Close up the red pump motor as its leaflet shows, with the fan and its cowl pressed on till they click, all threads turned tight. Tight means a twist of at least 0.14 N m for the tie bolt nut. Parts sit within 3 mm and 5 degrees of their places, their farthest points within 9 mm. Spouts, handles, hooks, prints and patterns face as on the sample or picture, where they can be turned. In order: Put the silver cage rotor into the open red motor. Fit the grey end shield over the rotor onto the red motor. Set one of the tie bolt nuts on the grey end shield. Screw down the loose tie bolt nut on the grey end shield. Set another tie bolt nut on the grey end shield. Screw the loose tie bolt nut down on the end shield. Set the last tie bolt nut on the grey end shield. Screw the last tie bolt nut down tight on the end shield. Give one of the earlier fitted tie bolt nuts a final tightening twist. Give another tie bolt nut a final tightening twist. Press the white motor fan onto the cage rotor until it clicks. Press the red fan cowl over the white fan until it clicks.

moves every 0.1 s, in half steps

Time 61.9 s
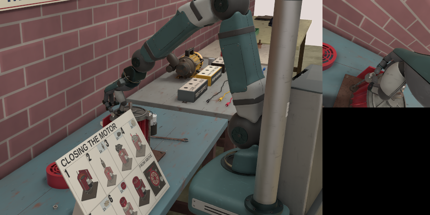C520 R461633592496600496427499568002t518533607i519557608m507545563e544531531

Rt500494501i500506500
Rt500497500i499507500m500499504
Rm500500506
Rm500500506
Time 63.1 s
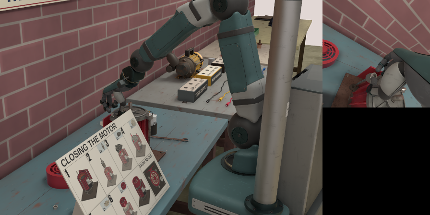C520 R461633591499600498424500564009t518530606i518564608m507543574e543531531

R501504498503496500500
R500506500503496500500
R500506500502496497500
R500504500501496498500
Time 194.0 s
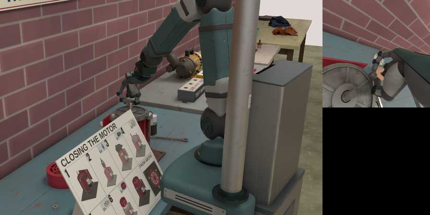C520 R473635620497600498446500584003t509533606i528560609m506544569e534530541

Rt502506499i497493498
Rt505507498i495492497
Rt505505499
Ri497495498
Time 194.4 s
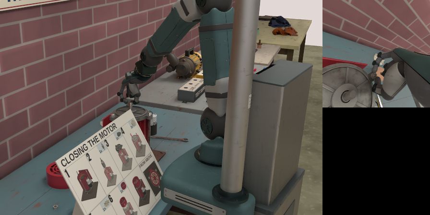C520 R473634620497600498446500584000t510537607i526556608m506544569e534530541

Rt505504498i496495497
Rt506503497i496496497
Rt506504497i495496497
Rt506504497
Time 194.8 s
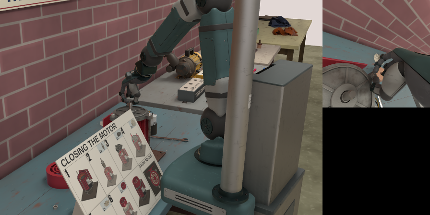C520 R473635620497600498446500584001t514535607i522557609m506544569e534530541

Rt506505497i497495497
Ri498495497
Rt504505498
Rt502499500i499501500
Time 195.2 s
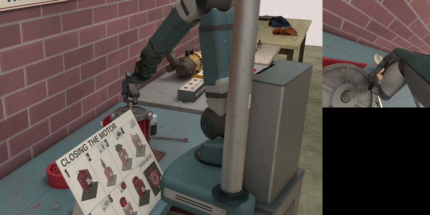C520 R473634620497600498446500584002t517534606i518558609m506544569e534530541

Rt502498500i499504500
Rt502497500i500505500
Rt499498500i502504500
Rt494499500i506501500
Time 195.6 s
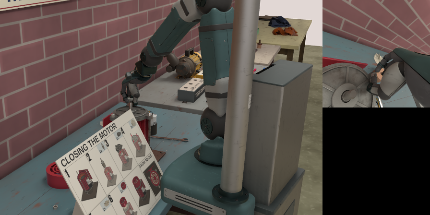C520 R473635620497600498446500584006t518532606i519562608m506544569e534530541

Rt490501500i509498500
Rt489502500i508496500
Rt494503499i504495499
Rt500505499i499494498
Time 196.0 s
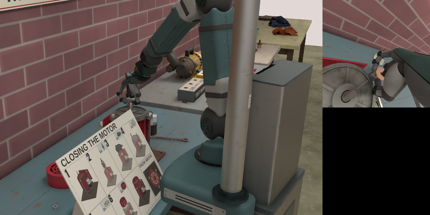C520 R473635620497600498446500584002t507534606i528558608m506544569e534530541

Rt505507499i496492498
Rt506506499i496494498
hold
Rt505504498i496496497
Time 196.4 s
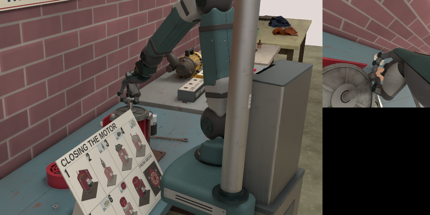C520 R473634620497600498446500584000t510536607i526556608m506544569e534530541

Rt505504498
Rt506504498i496496497
Rt506504497i496495497
Rt506504497i496495497
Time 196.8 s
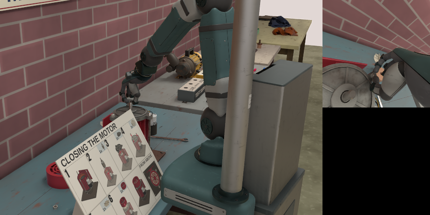C520 R473634620497600498446500584001t515535606i521557609m506544569e534530541

Rt505505497
Rt505505497
Rt503499500i499500500
Ri499503500
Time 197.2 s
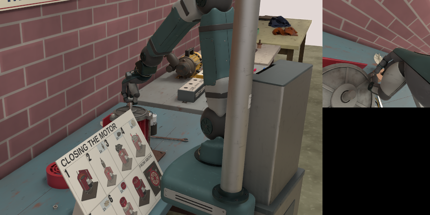C520 R473634620497600498446500584002t518534606i519558608m506544569e534530541

Rt502498500i499505500
Rt499498500i500504500
Rt495498500i504502500
Rt491500500i508499500
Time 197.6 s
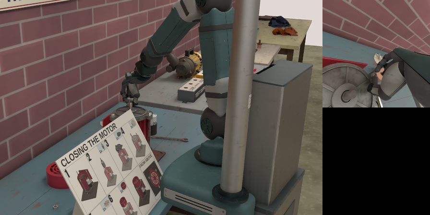C520 R473635620497600498446500584006t517532606i519562608m506544569e534530541

Rt490502500i510497500
Rt493503500i506496500
Rt498504499i501494499
Rt503506499i497493498
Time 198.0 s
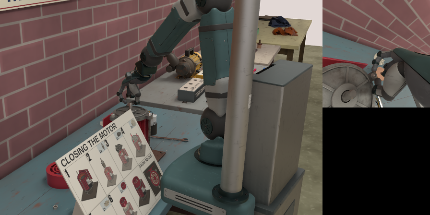C520 R473635620497600498446500584000t508535606i528556608m506544569e534530541

Rt505507498i496492497
Rt505505499i497495498
Rt505504499i496496498
Rt505503498
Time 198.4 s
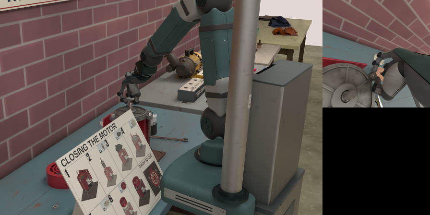C520 R473634620497600498446500584000t511536607i526556609m506544569e534530541

Rt506503498i495496497
Rt506504498
Rt506504497i496496497
Rt506505497i497495497
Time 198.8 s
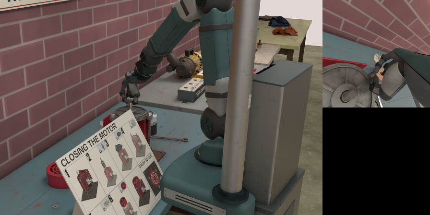C520 R473634620497600498446500584001t515535606i521557609m506544569e534530541

hold
Ri499495497
Rt502499499i499501499
Rt502498499i499504499
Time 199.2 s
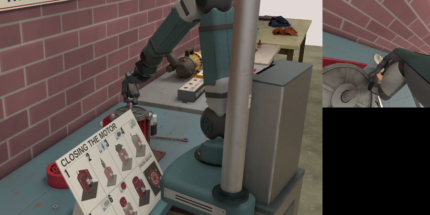C520 R473635620497600498446500584002t518534606i518558608m506544569e534530541

Rt501497500i499505500
Rt497498500i502504500
Rt493500500i507500500
Rt490502500i510497500
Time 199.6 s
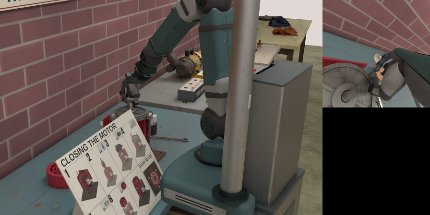C520 R473635620497600498446500584006t516532606i521562608m506544569e534530541

Rt491502500i508496500
Rt496503500i503495500
Rt501505500i498494499
Rt505507499i496492498
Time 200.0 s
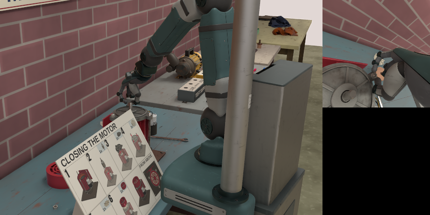C520 R473635620497600498446500584000t509536606i527555608m506544569e534530541

Rt505506499i496494498
Rt505504499
Ri496496497
Rt505504498
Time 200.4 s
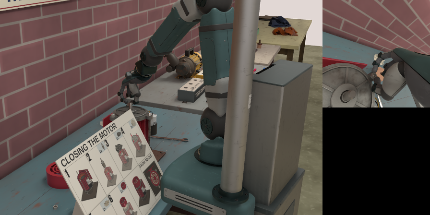C520 R473634620497600498446500584000t511536607i526556609m506544569e534530541

Rt505504498i496496497
Rt505504497
Rt506504497i497495497
Ri497495497
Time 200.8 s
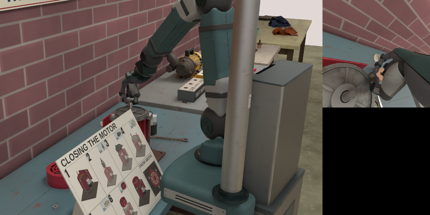C520 R473635620497600498446500584001t515535607i522557609m506544569e534530541

Rt505505497
Rt501499499i498500499
Rt501498499i500503499
Rt500497499i500505499
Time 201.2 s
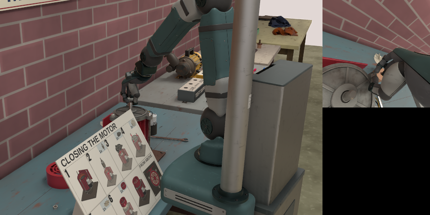C520 R473635620497600498446500584003t517533606i520559608m506544569e534530541

Rt498498500i502504500
Rt495499500i505501500
Rt492501500i507498500
Rt492502501i507497500
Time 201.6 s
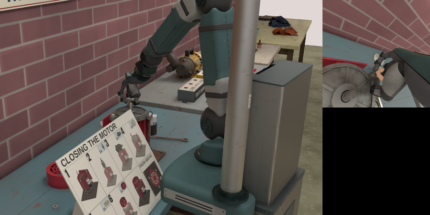C520 R473635620497600498446500584005t510533606i526561608m506544569e534530541

Rt496502501i504496500
Rt500504500i499495499
Rt504507498i496493498
Rt505507498i495493498
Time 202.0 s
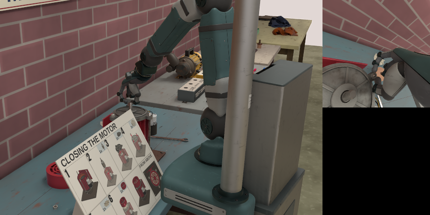C520 R473635620497600498446500584000t509537606i527556608m506544569e534530541

Rt505504499
Ri497495498
hold
hold
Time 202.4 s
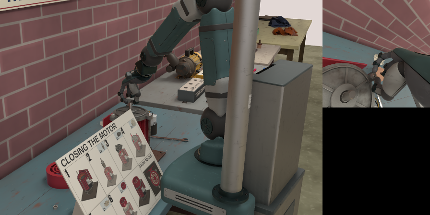C520 R473634620497600498446500584000t510536607i525556609m506544569e534530541

hold
Rt505504498
Ri497495497
hold
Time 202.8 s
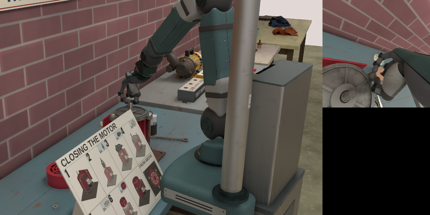C520 R473634620497600498446500584000t511536607i525557609m506544569e534530541

hold
Rt502504498i499496497
Rt500500499i502500499
Rt498498499i503503499
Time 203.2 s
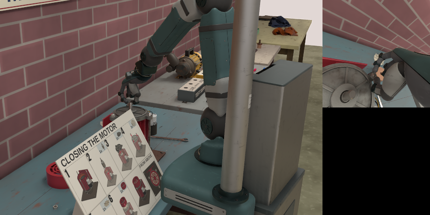C520 R473635620497600498446500584000t511535606i525557608m506544569e534530541

Rt499498499i502503499
Rt502497500i499504500
Rt506498500i495503500
Rt507498500i493502500
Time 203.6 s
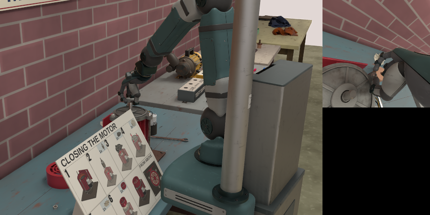C520 R473635620497600498446500584005t514533606i523562608m506544569e534530541

Rt499500500i501500500
Rt500499500i499501500m500500503
Rt502498501i497502500m500499505
Ri495502500
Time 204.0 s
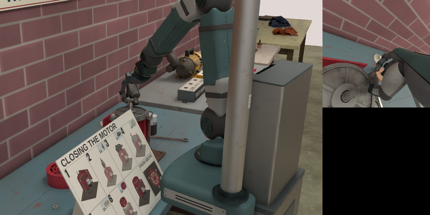C520 R473635620497600498446500584007t516531606i520563608m506544573e534530541

R500500500498500499500t502500501i497500500
R500502500496498495500t501501500
R498504499493496493500
R497504500492494490500
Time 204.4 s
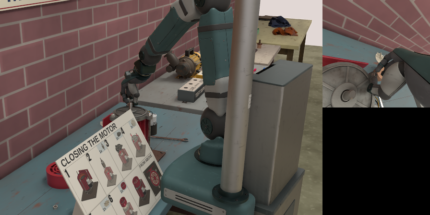C520 R473635620500600495445504583006t518532607i518563608m506543574e534530542

R497502500494494491500
R498502499493496493500
R500502500495496494500
R500502500
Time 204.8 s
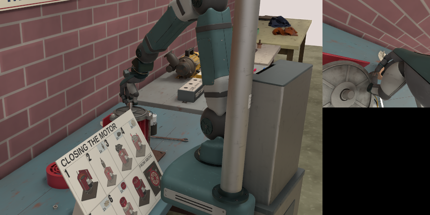C520 R473636620507599491442511580006t518532606i518563608m506543574e532531544

hold
hold
Rt500504500i501495500
hold
Rt500501500i500499500
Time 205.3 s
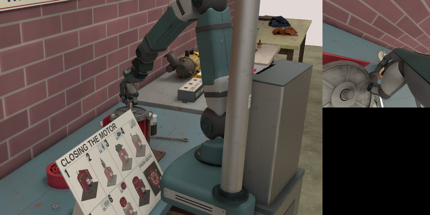C520 R473636620507599491442511580003t518533607i519560608m506543574e532531544

Rt500500499i500499499
Rt500502497i500497497m500500497
Rt500503498
Rt500504499i500496499m500500497
Rm500500497
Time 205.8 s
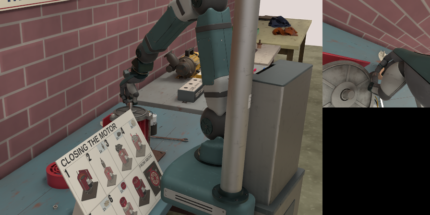C520 R473636620507599491442511580002t518534606i518559607m506543571e532531544

Rm500500497
Ri501496498m500500497
Rt500504498m500500497
hold
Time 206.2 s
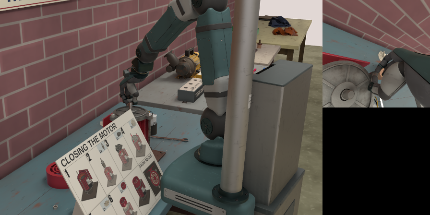C520 R473636620507599491442511580002t518534606i518559608m506543568e532531544

Rm500500497
hold
Rt500503499i500497499m500501498
Rt500502500i500498499m500501500
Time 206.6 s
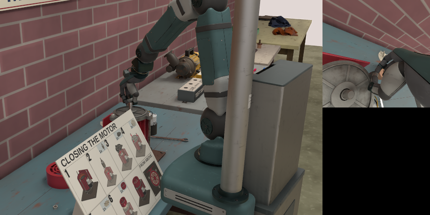C520 R473636620507599491442511580002t518534606i518559608m506544564e532531544

Rm500500502
Rm500500503
Rt500502499
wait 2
Rm500500501
Rt500498500i500504500m500500502
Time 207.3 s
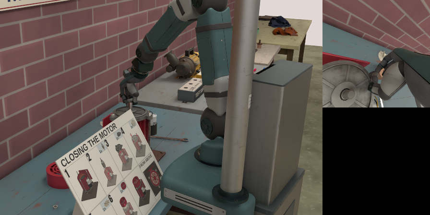C520 R473636620507599491442511580003t518534606i518559608m506544567e532531544

Ri501505500m500500503
Rt496498500i504503500m500500503
Rt491500500i508499500m500500503
Rt489502500i510496500
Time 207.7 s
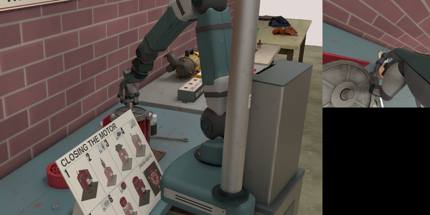C520 R473636620507599491442511580006t512532606i524562608m506544571e532531544

Rt492503500m500500502
Rt498504500i502495500
Rt502506499i497493498
Rt505508499i495492498
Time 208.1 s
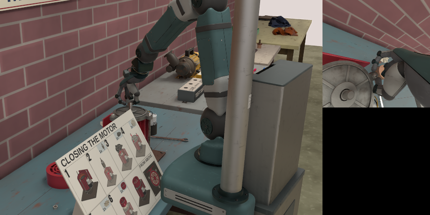C520 R473636620507599491442511580000t508537606i529558608m506544573e532531544

Rt505505499m500500501
Rt505504499i495494497
Rt505503498i495495496
Rt506503498i495495496
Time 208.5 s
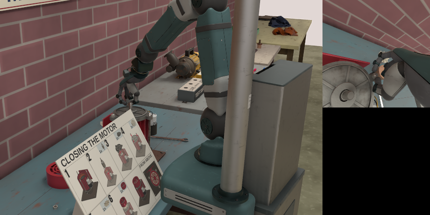C520 R473635620507599491442511580000t509537607i526559609m506544573e532531544

Rt507503497i495495496
Rt508504497i495495496
Rt508504497
Rt507504498i497496498
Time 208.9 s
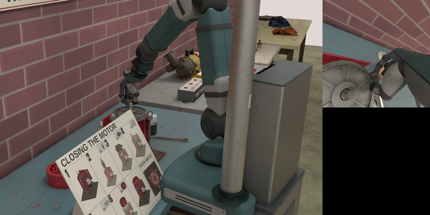C520 R473635620507599491442511580001t515535606i520559608m506544573e532531544

hold
Rt503498501i499501500
Rt502497500i499504500
Ri499505500m500501501
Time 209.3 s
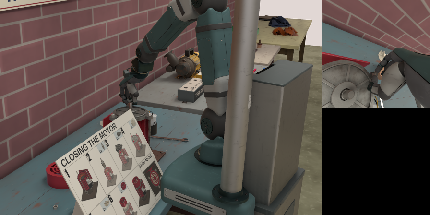C520 R473636620507599491442511580003t519534606i518560608m506544573e532531544

Rt498498500i502504500
Rt493499500i507501500
Rt488501501i510497500
Rt489503500i509496500
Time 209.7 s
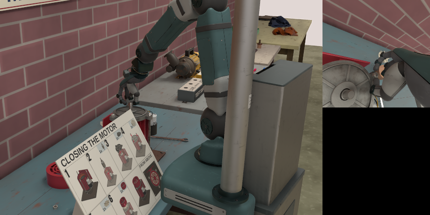C520 R473636620507599491442511580006t510532607i526562608m506545574e532531544

Rt494504500i504495500
Rt501506499i499494499
Rt505507499i496492498
Rt506506499i496493498
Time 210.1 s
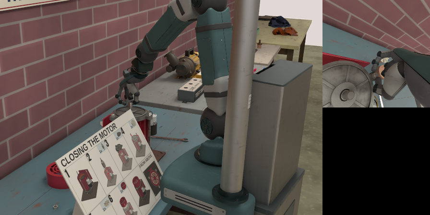C520 R473636620507599491442511580000t508537606i528557609m506545574e532531544

Rt505504499i496494497
Rt505503498i495495496
Rt506503498
Rt507503498i494495496
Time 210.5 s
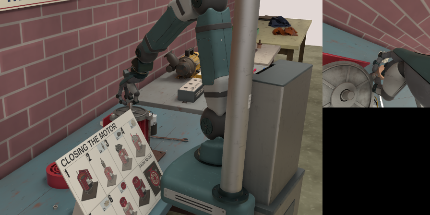C520 R473636620507599491442511580000t510537607i525557608m506545574e532531544

Rt508504497i495495496
Rt507504498i496497498
Rt507504498i497496498
hold
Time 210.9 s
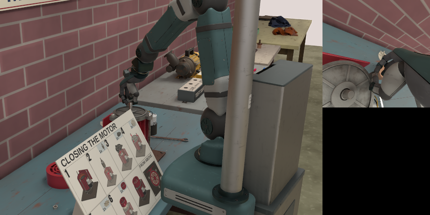C520 R473635620507599491442511580001t516535606i520559608m506545574e532531544

Rt503499500i498501500
Rt502498500i499503500
Rt502497500i499505500
Rt499497500i500504500
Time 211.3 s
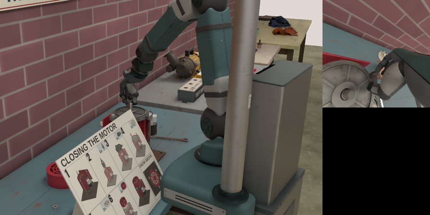C520 R473636620507599491442511580006t519533606i518562608m506545574e532531544

Rt495498500i505502500
Rt490500500i509499500
Rt488502500i510496500
Rt492504500i506495500
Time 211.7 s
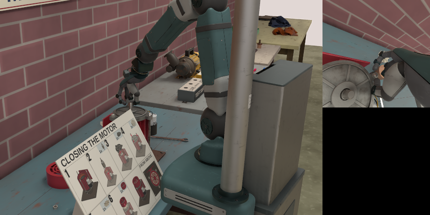C520 R473636620507599491442511580005t508533606i528561608m506545574e532531544

Rt498505500i501494499
Rt503507499i497493498
Rt505507498i495493497
Rt505504499
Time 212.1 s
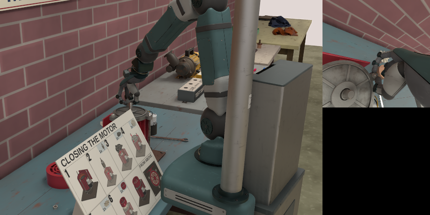C520 R473636620507599491442511580000t508538606i526556608m506545574e532531544

hold
Rt505503498i497497498
Rt505503498
Rt506503498i497497498
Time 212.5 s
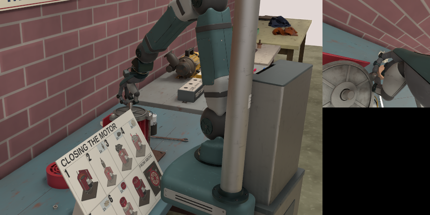C520 R473636620507599491442511580000t510536607i524557608m506545574e532531544

Ri497497498
Rt506504498
Ri497496497
hold
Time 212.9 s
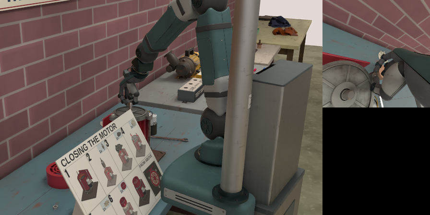C520 R473635620507599491442511580001t514535607i521558608m506545574e532531544

Rt501498499i499502499
Rt500497499i501504499
Rt500497500i502505500
Rt498498500i504503500
